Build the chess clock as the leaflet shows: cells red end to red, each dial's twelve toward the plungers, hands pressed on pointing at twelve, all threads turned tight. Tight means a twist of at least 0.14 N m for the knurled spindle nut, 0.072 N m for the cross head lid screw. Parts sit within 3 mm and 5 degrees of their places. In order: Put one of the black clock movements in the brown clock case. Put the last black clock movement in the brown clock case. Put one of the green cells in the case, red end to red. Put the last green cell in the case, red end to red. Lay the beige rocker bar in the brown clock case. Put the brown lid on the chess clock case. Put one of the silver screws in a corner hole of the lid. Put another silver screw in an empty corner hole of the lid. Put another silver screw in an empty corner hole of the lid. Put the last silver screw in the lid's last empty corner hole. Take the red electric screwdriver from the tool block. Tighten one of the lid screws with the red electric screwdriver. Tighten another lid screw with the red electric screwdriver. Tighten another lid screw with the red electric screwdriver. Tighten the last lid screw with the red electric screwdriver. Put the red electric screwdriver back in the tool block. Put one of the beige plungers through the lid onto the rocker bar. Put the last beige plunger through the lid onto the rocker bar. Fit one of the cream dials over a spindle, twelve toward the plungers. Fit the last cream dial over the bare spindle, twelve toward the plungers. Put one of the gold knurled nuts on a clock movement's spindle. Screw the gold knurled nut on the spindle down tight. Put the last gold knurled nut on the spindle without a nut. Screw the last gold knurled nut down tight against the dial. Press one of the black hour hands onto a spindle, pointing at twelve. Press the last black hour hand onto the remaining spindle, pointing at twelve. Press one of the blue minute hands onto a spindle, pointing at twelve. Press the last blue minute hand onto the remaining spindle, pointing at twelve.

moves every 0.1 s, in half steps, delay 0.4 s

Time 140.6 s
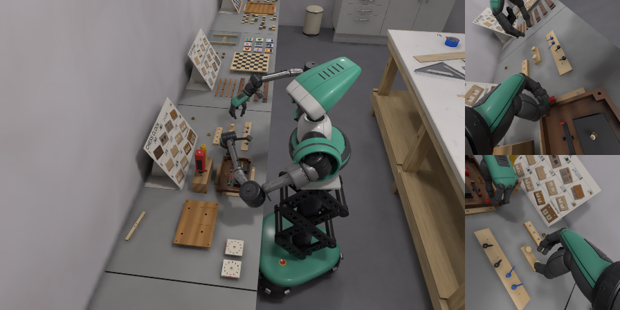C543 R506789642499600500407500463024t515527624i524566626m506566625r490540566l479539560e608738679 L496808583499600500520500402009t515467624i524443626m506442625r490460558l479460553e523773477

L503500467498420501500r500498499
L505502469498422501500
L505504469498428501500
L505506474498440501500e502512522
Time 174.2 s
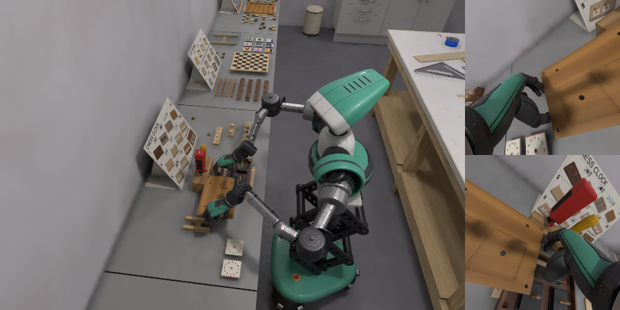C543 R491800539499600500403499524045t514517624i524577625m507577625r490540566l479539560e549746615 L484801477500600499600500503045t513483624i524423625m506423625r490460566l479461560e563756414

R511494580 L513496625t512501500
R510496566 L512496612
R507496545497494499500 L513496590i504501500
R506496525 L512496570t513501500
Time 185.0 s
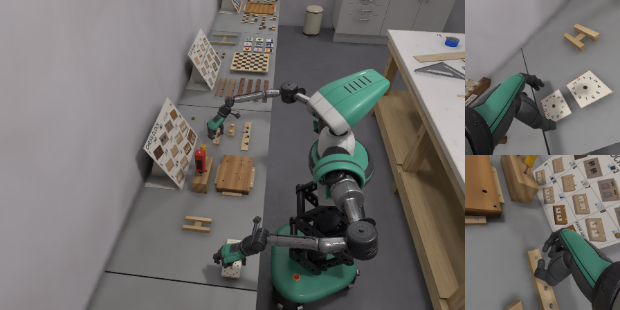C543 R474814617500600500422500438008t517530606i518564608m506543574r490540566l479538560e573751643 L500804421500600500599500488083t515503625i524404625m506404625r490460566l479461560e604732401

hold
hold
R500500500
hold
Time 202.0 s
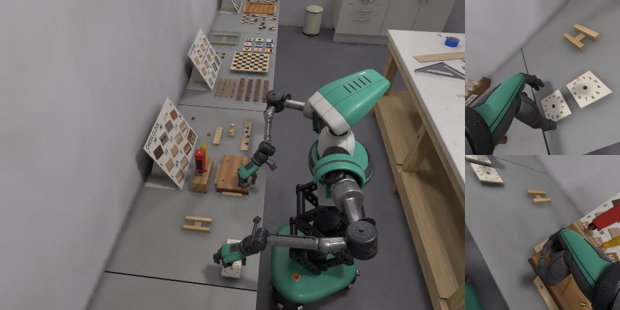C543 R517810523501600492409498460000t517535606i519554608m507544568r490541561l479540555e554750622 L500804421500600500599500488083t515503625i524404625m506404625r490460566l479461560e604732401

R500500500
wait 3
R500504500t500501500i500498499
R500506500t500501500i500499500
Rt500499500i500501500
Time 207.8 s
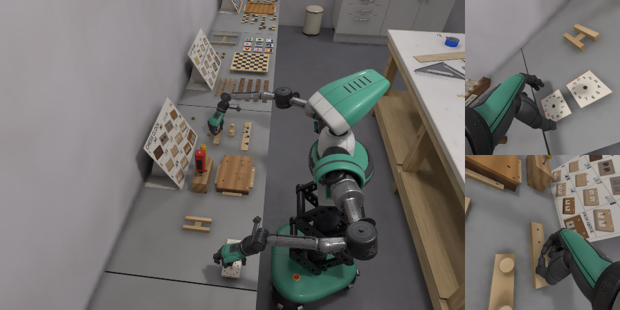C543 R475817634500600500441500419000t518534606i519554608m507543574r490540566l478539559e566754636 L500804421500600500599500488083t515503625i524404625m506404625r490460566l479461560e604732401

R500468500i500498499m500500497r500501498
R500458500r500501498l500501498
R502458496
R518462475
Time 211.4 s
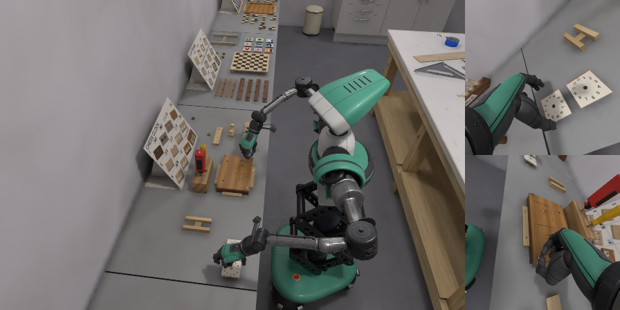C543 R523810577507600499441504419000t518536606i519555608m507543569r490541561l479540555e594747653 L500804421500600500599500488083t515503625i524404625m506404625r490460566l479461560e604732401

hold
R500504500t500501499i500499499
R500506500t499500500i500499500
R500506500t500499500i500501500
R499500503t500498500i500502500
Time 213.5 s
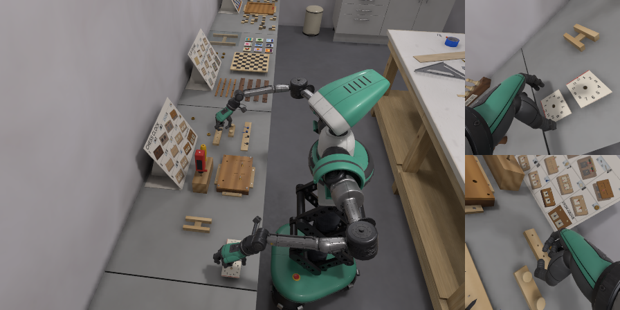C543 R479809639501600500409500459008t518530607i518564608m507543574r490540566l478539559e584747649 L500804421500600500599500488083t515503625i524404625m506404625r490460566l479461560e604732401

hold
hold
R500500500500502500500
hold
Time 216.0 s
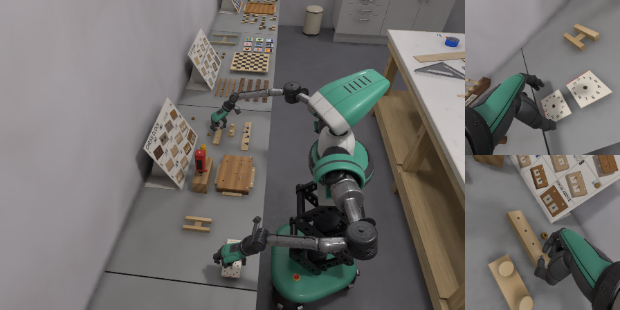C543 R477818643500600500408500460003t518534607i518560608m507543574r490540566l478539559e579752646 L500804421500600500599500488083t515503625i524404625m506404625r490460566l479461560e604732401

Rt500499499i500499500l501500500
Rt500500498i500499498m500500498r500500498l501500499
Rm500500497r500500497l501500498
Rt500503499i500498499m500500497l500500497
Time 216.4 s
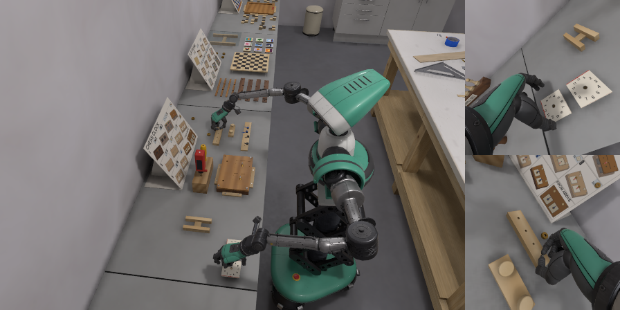C543 R477817643500600500408500460000t518535607i519555608m507543574r490540566l478539559e579752646 L500804421500600500599500488083t515503625i524404625m506404625r490460566l479461560e604732401

R500498500m500500497r500501498
R500484500r500501498l500501498
R498468501m500500498
R498456501
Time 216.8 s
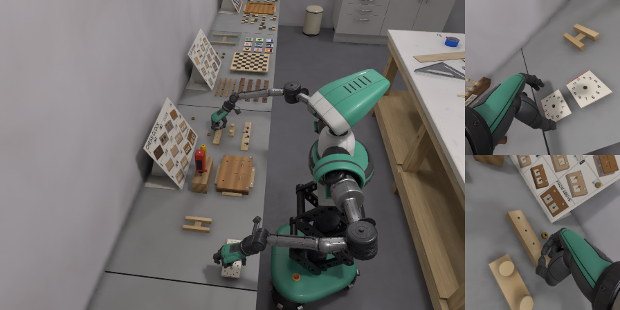C543 R477818643500600500408500460000t517535606i519555607m507543571r490540563l479539557e579752646 L500804421500600500599500488083t515503625i524404625m506404625r490460566l479461560e604732401

R501456494
R506460468
R512468436
R519478404
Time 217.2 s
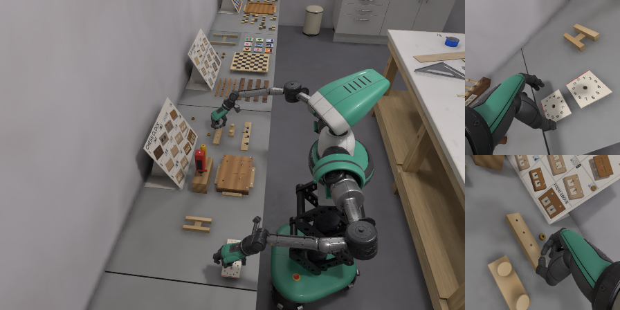C543 R477811644500600500408500460000t517535606i519555608m507543569r490541561l479540555e580750647 L500804421500600500599500488083t515503625i524404625m506404625r490460566l479461560e604732401

R522486383
R523492373e505486504
R524496370e494486499
R524500370e487492494
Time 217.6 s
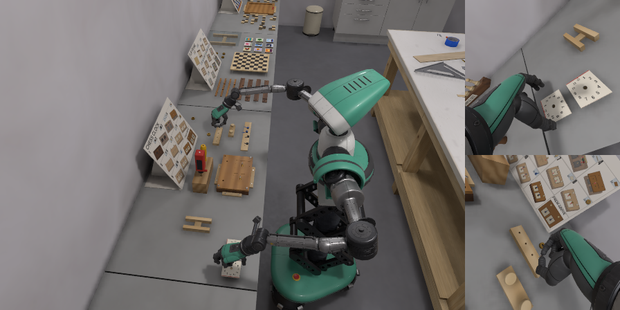C543 R479806632500600500408500460000t517535606i519555608m507543569r490541561l479540555e583747649 L500804421500600500599500488083t515503625i524404625m506404625r490460566l479461560e604732401

R525504372e476498487
R524508382e472500484
R522510398
R514512423
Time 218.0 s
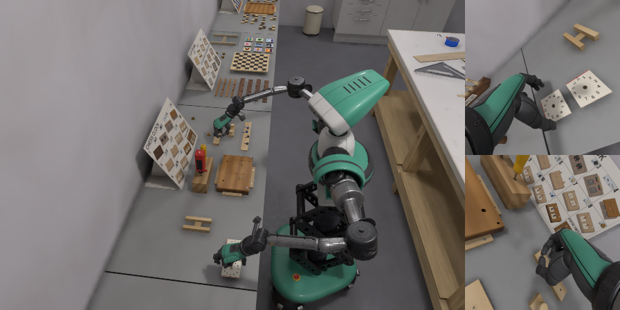C543 R484805606500600501408500460000t517535606i519555608m507543569r490541561l479540555e582745649 L500804421500600500599500488083t515503625i524404625m506404625r490460566l479461560e604732401

R509512450498498501500
R506506475
hold
hold
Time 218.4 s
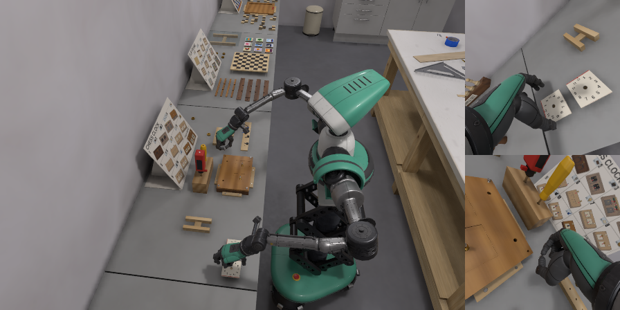C543 R488807584501600501408501460000t517535606i519555608m507543569r490541561l479540555e577745645 L500804421500600500599500488083t515503625i524404625m506404625r490460566l479461560e604732401

hold
R498500501
hold
hold
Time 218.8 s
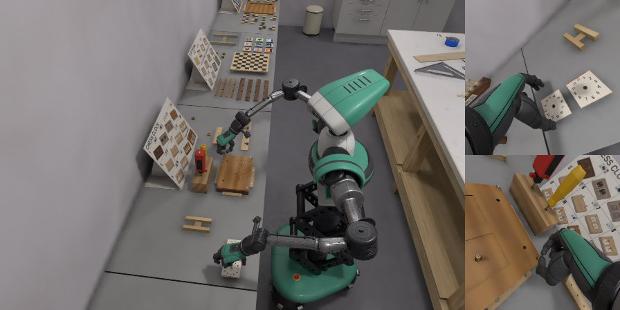C543 R489808581500600500409500459000t517535606i519555608m507543569r490541561l479540555e576746645 L500804421500600500599500488083t515503625i524404625m506404625r490460566l479461560e604732401

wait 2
R500502500498502497500
R500504500493502493500
R500504500490500492500
R500504500490500492500
R500506500491500494500
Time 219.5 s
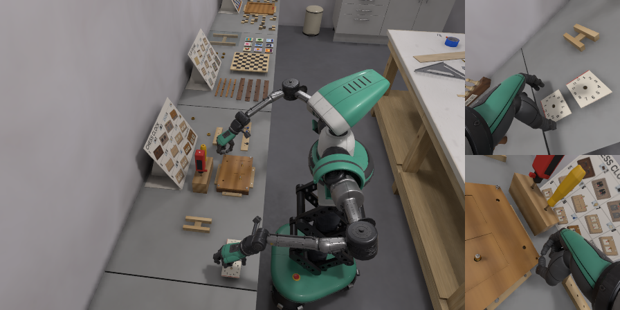C543 R489808581500600500409500459000t517535606i519555608m507543569r490541561l479540555e576746645 L500804421500600500599500488083t515503625i524404625m506404625r490460566l479461560e604732401

R500508500495500496500
R500510500
R500510500
hold
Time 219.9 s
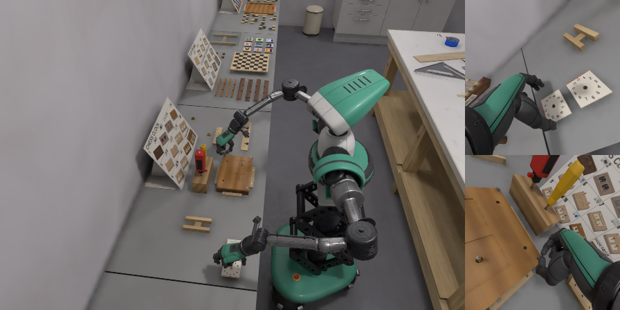C543 R489809581506600494409503460000t517535606i519555608m507543569r490541561l479540555e575747644 L500804421500600500599500488083t515503625i524404625m506404625r490460566l479461560e604732401

hold
hold
hold
hold
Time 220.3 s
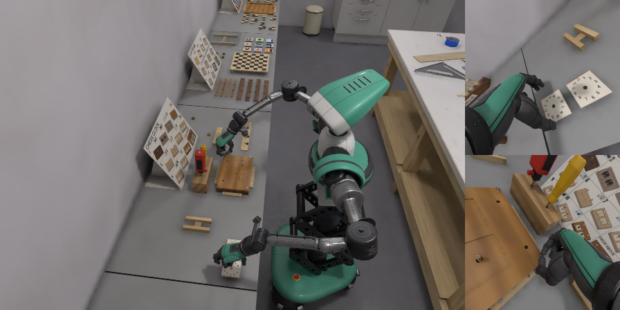C543 R489811581507599492409504459000t517535606i519555608m507543569r490541561l479540555e575748644 L500804421500600500599500488083t515503625i524404625m506404625r490460566l479461560e604732401

hold
R500504500t501501500
R500506500t500501500i500499500
Rt500499500i500501500
Rt500498500i500501500
R503490501t500497500i500502500
R502480499t500497500i500503500
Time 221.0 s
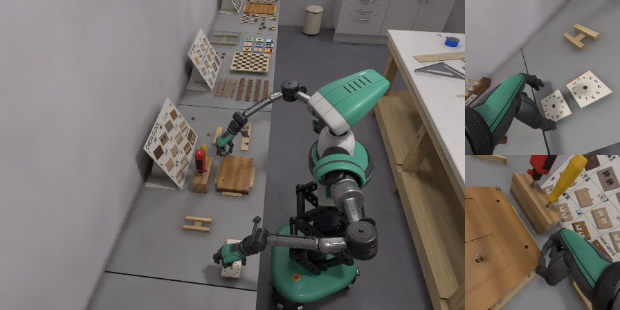C543 R489811581507599492409503459000t518535606i519555608m507543569r490541561l479540555e575748644 L500804421500600500599500488083t515503625i524404625m506404625r490460566l479461560e604732401

R500480500t500495500i499507499m500500501r500500501l500500501
Rt500497500i499506500m500500503r500500502l500500502
Rt500499500m500500504
Rm499500504r500500502l500500502
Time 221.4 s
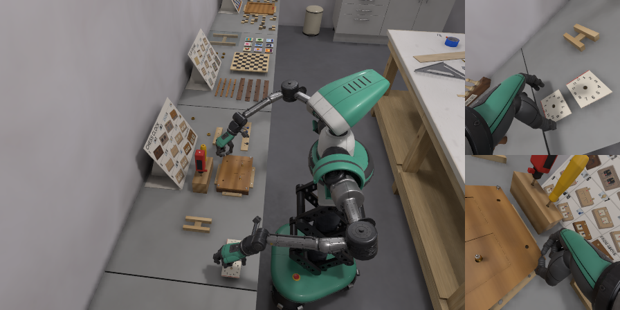C543 R489811581507599492409503459002t518533606i519557608m507543569r490541561l479540555e575747644 L500804421500600500599500488083t515503625i524404625m506404625r490460566l479461560e604732401

Ri500501500l500499502
Rt500497505i499505506m499500505r500499502
Rt500486514i499517515m499503520r499498514l501498504
Rt501474517i501532516m498524542r498509539l501500526
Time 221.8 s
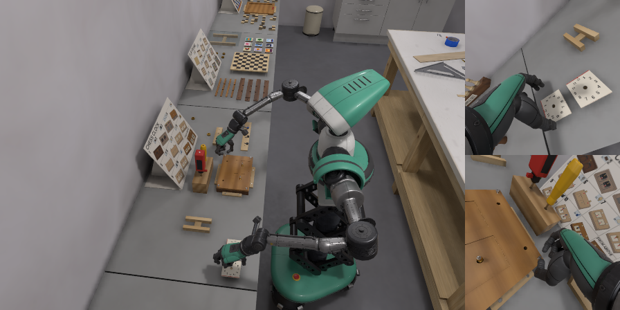C543 R489809581507599492409503459008t517530606i518563608m507543572r490541563l478540557e575747644 L500804421500600500599500488083t515503625i524404625m506404625r490460566l479461560e604732401

Rt499466511i503531509m498555544r496544554l497523547
Rt499472503i501523500m499552528r498561541l492558539
Rt498484499i503509499m500537508r499549515l492562515
Rt498494499i502504499m500516500r501524500l496536498
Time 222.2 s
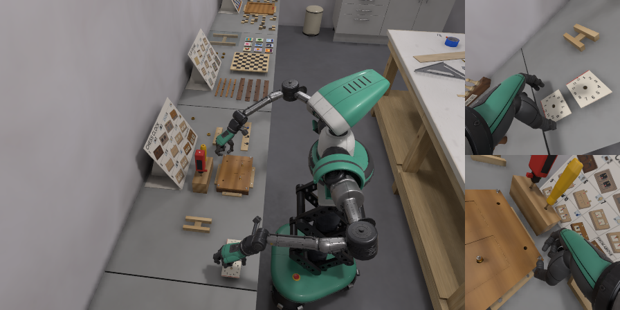C543 R489809581507599492409503459034t518516620i517583624m505547598r490539583l480537567e575747644 L500804421500600500599500488083t515503625i524404625m506404625r490460566l479461560e604732401

Ri502501500r500512498l500512495
Rl501505497
R499496498t500507501i500497501m500498500r500499499l501498501
R497478495500506500500t500511501i500492501m500491500r500491499l500494503
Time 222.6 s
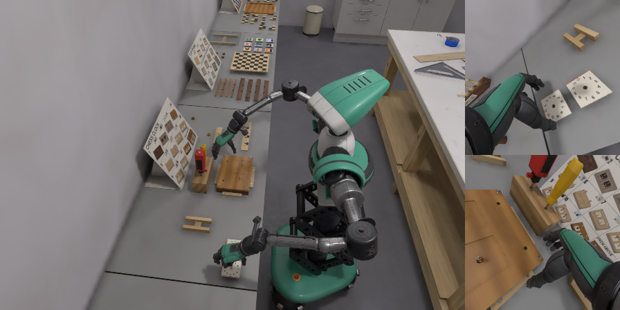C543 R489809581507599492409503459096t516489623i520605624m504602626r487598623l471596606e575747644 L500804421500600500599500488083t515503625i524404625m506404625r490460566l479461560e604732401

R494452487501512502500t500513501i500489501m500488500r500489500l500490504e493478497
R489420478504522502500t500511500i500488500m500488500r500488500l500496502e485464491
R484398470505532504500t500505500i500490500m500490500r500495500l500497501e475458482
R479384459508540505500t500504500i500495500m500495500r500495500l500498501e463452471
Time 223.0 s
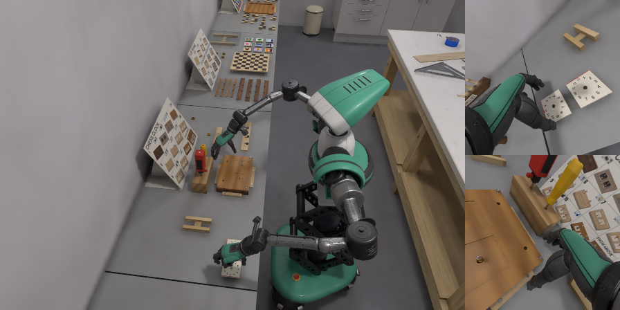C543 R489807581507599492408504461092t515495624i521602625m504602625r488601622l472597606e575747644 L500804421500600500599500488083t515503625i524404625m506404625r490460566l479461560e604732401

R475380452509544504500t500504500i500499500m501500500r500497500e448448454
R469378446509544504500t500506500i500499500m500501500e443442441
R465384439508540505500t500501500m500499500e437442424
R462390430507528503500t500498500m500498500e441442414
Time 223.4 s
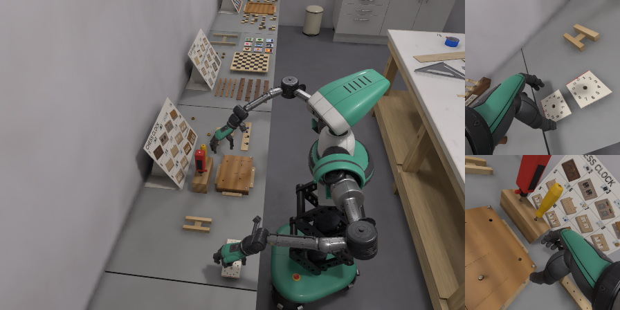C543 R486788575503600495402502481069t515505624i521588625m504589625r488591622l472591609e570739641 L500804421500600500599500488083t515503625i524404625m506404625r490460566l479461560e604732401

R456400421504514502500m500498500e447446406
R450418411
R445438402
R445472402500500500500
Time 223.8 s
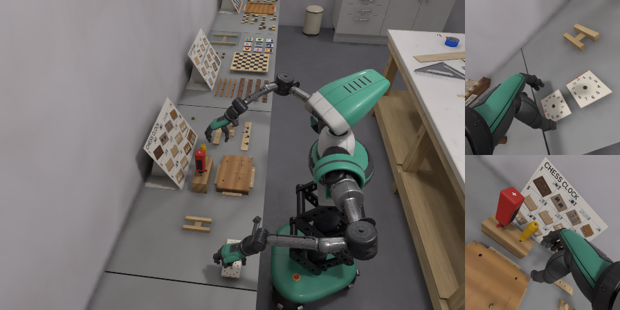C543 R478764563500600500400500508065t515508624i521588625m504588625r488588622l472590609e558727626 L500804421500600500599500488083t515503625i524404625m506404625r490460566l479461560e604732401

R448500412
R462520434
R476526461
R489520486
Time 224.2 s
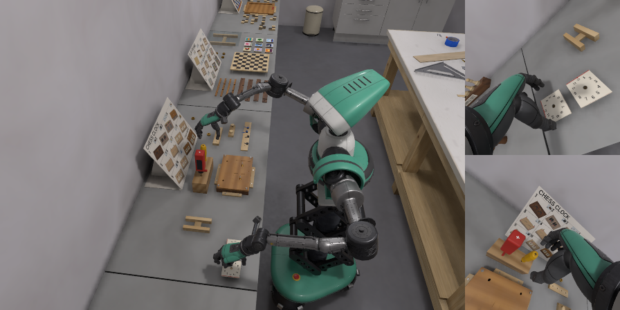C543 R468752544501600500401501510066t515506624i521588625m504588625r488588622l472590609e548720604 L500804421500600500599500488083t515503625i524404625m506404625r490460566l479461560e604732401

hold
hold
hold
hold
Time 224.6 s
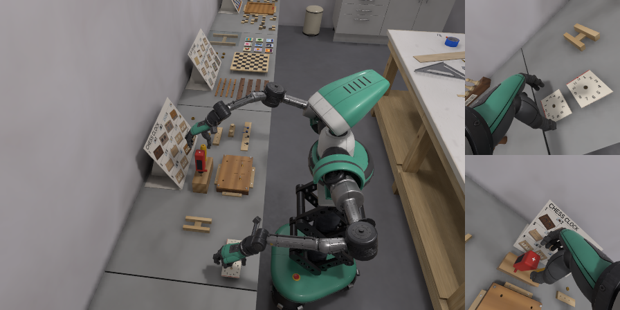C543 R462756534501600500401501510066t515506624i521588625m504588625r488588622l472590609e545723592 L500804421500600500599500488083t515503625i524404625m506404625r490460566l479461560e604732401

R502518499e499498506
R502538499501502502500
R503548501
R500550500
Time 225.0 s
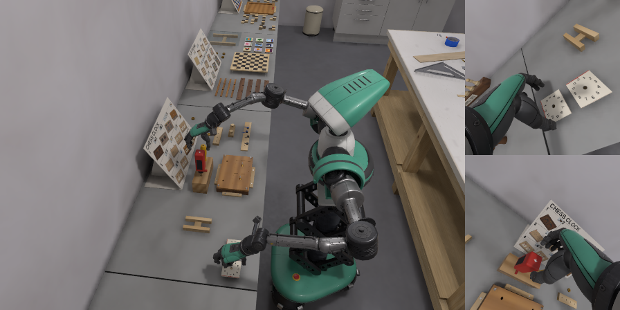C543 R462756534500600500401500510066t515506624i521588625m504588625r488588622l472590609e545723592 L500804421500600500599500488083t515503625i524404625m506404625r490460566l479461560e604732401

R500550500
R500550500
R501546502
R501538502t500503500i500497500m500497500r500497500l500498500
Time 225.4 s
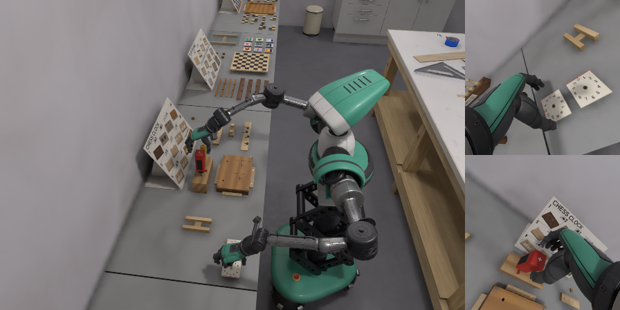C543 R462763534500600501401499511066t515506624i521588625m504588625r488588622l472590609e545725594 L500804421500600500599500488083t515503625i524404625m506404625r490460566l479461560e604732401

R500522500500502500500t500508500i500492500m500492500r500492500l500493500
Rt500512500i500488500m500488500r500488500l500489500
R500500500t500511500i500488500m500488500r500488500l500489500
R503500501500498500500t500510500i500488500m500488500r500488500l500489500
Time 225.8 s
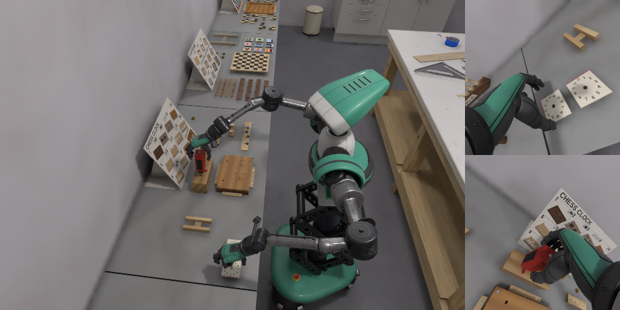C543 R462773534500600501401500511066t515506624i521587625m504587625r488588622l472590609e544730595 L500804421500600500599500488083t515503625i524404625m506404625r490460566l479461560e604732401

Rt500509500m500493500r500493500l500490500
Rt500504499i500497499m500499499r500495500l500495500
R500500500t501519495i500491497m500496498r500497499
Rt502533489i500483495m500492497r500495499
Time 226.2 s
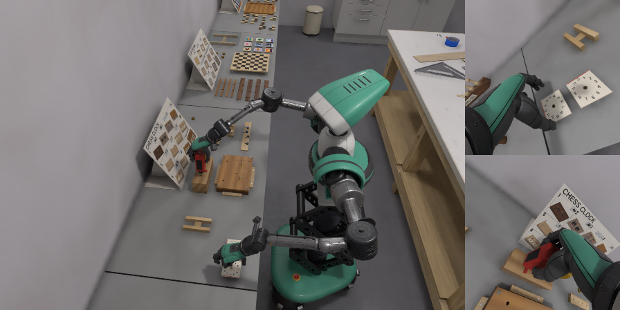C543 R462775534499600501401499512039t515519625i521573626m504573626r488572622l473575609e544730595 L500804421500600500599500488083t515503625i524404625m506404625r490460566l479461560e604732401

Rt503537487i500481495m500490497
Rt502537487i499478494m500487496r501495499l500499500
Rr501494498l500498500
hold
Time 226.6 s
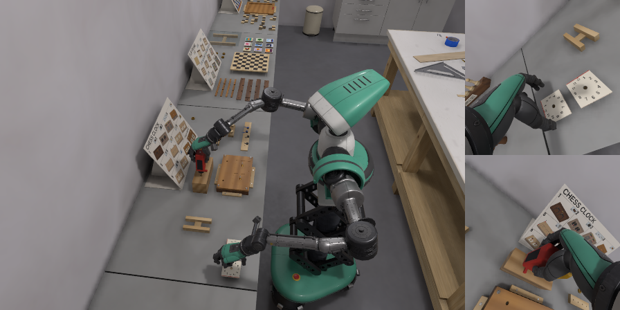C543 R462775534500600501401500511037t516520624i521572625m504572625r487570622l472569609e544730595 L500804421500600500599500488083t515503625i524404625m506404625r490460566l479461560e604732401

hold
hold
hold
hold
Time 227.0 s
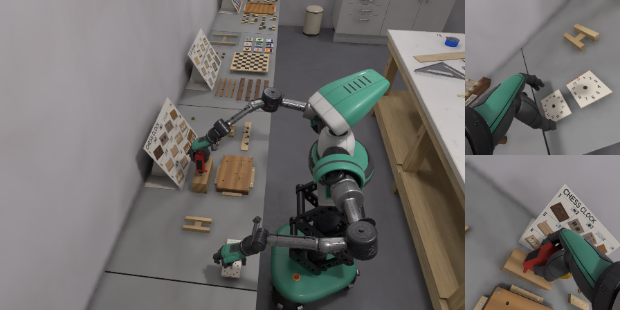C543 R462775534500600501401500511036t516521624i520572625m503572625r487569622l472568609e544730595 L500804421500600500599500488083t515503625i524404625m506404625r490460566l479461560e604732401

R503498501
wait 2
R502472499
R502444499e506470494
R500416500t500537487r501496499
R503408501
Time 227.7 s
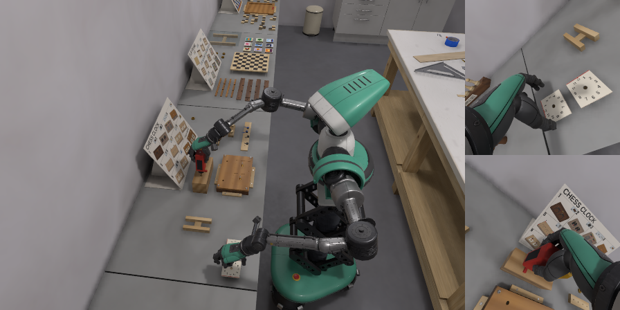C543 R462775534500600500401500511036t516521624i520572625m503572625r487569621l472568609e544730596 L500804421500600500599500488083t515503625i524404625m506404625r490460566l479461560e604732401

R502412499
R505422497500498500500
R524456490500488500500
R550486481500474500500
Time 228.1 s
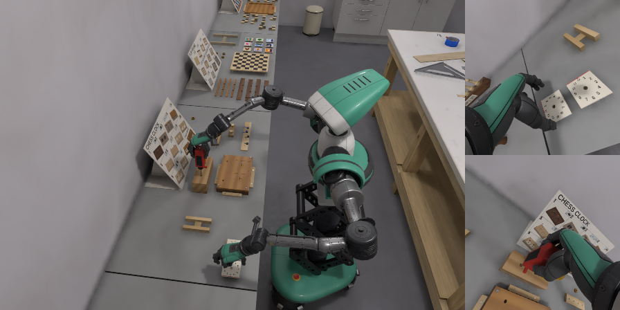C543 R462764534500600501401500511036t516521624i520572625m503572625r487569622l472568609e545724594 L500804421500600500599500488083t515503625i524404625m506404625r490460566l479461560e604731401

R566518478502456499500e508510559
R570534476501444497500e509516565
R565546476501442497500
R557548479499450498500
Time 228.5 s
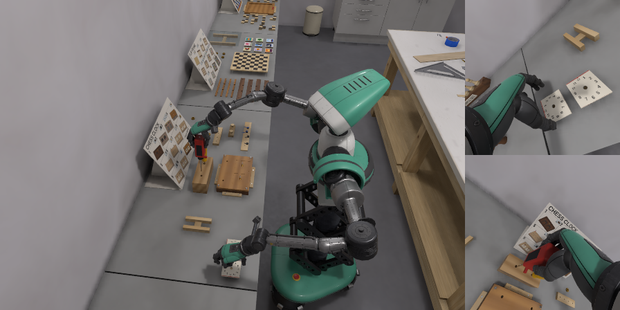C543 R465752532500600501400500506036t516521624i520572625m503572625r487570622l472568609e546721596 L500804421500600500599500488083t515503625i524404625m506404625r490460566l479461560e604732401

R542540484499470498500
R527530490499486498500
R513516494
hold
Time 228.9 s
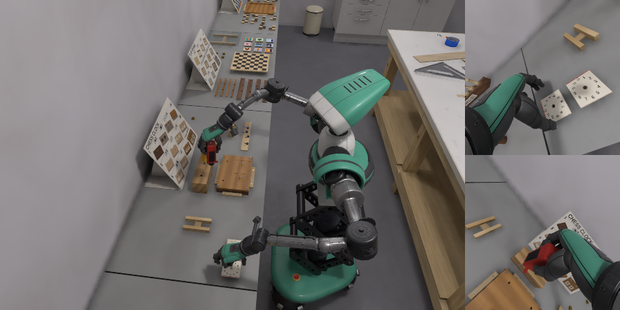C543 R479759527500600501405500469036t516521624i520571625m503572625r487570622l472568609e548726607 L500804421500600500599500488083t515503625i524404625m506404625r490460566l479461560e604732401

hold
hold
R503498501
hold
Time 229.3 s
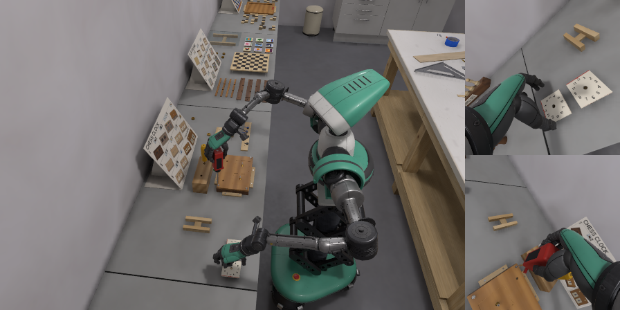C543 R484765526500600500409500459036t516521624i520571625m503572625r487570622l472568609e548728609 L500804421500600500599500488083t515503625i524404625m506404625r490460566l479461560e604732401

hold
hold
Rt500537486i500479494m501488497
R500498500
R498502501499500498500
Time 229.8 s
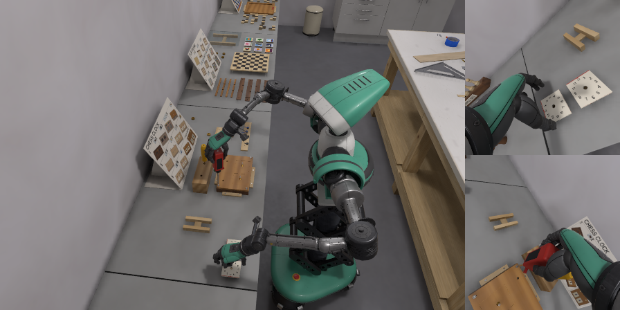C543 R484765526500600500409500459036t516521624i520571625m503572625r487570622l472568609e548728609 L500804421500600500599500488083t515503625i524404625m506404625r490460566l479461560e604732401

R498506501500500496500
R498508501
R500504500
hold
hold
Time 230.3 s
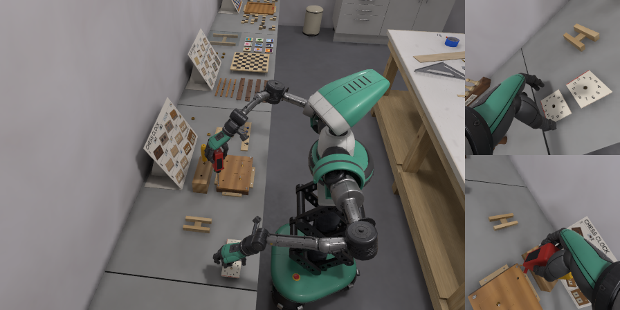C543 R484766526502600500409502460036t514521624i521572625m504572626r487570622l472568609e548729609 L500804421500600500599500488083t515503625i524404625m506404625r490460566l479461560e604732401

hold
R503500501
R503504501
R502510499
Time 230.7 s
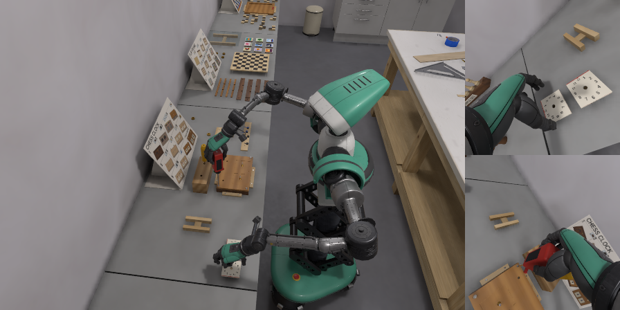C543 R483767526502600500409502459036t514521624i521571625m504572626r487570622l472568609e548729609 L500804421500600500599500488083t515503625i524404625m506404625r490460566l479461560e604732401

R500512500
R501514502
hold
R499516503t503537487m501487496
hold
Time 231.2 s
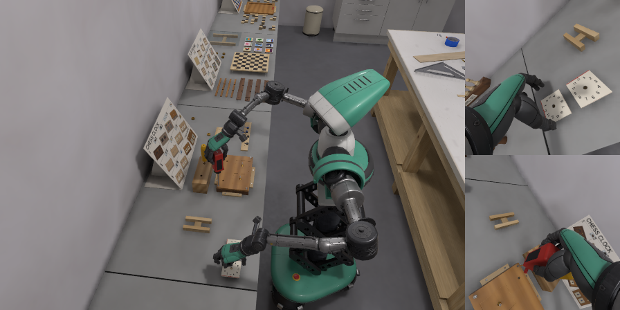C543 R484767526501600500409501459036t514521624i521571625m504572626r487570622l472568609e548729609 L500804421500600500599500488083t515503625i524404625m506404625r490460566l479461560e604732401

hold
hold
R500516500
hold
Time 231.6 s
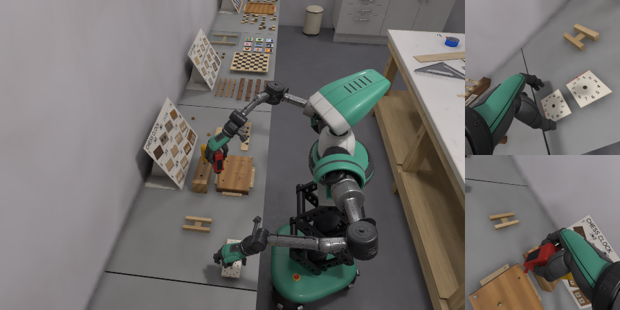C543 R484767526501600500409501459036t514521624i521571625m504572626r487570622l472568609e548730609 L500804421500600500599500488083t515503625i524404625m506404625r490460566l479461560e604732401

hold
R499516503
hold
hold
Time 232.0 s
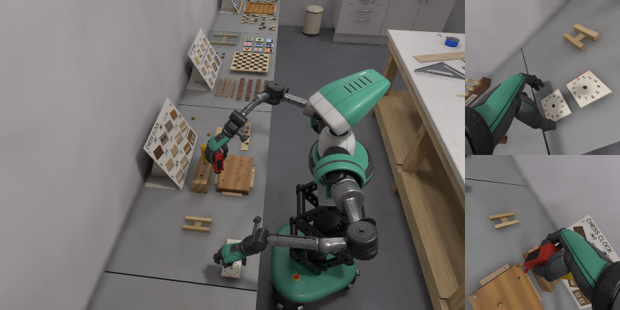C543 R484767526501600500409501459036t514521624i521571625m505572626r488570622l472568609e548730609 L500804421500600500599500488083t515503625i524404625m506404625r490460566l479461560e604732401

hold
R498516501t504537487
hold
hold
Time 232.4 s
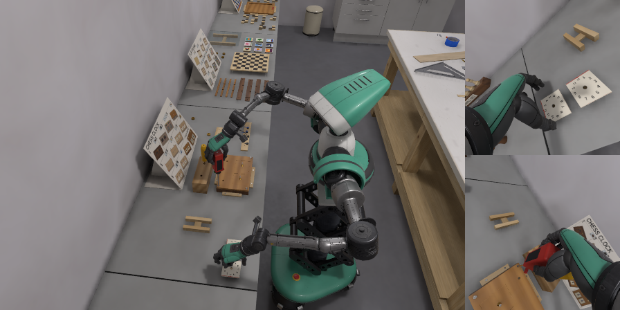C543 R484767526501600500409501459036t514521624i521571625m505572626r488570622l472568609e548730609 L500804421500600500599500488083t515503625i524404625m506404625r490460566l479461560e604732401

R501516502
hold
hold
hold
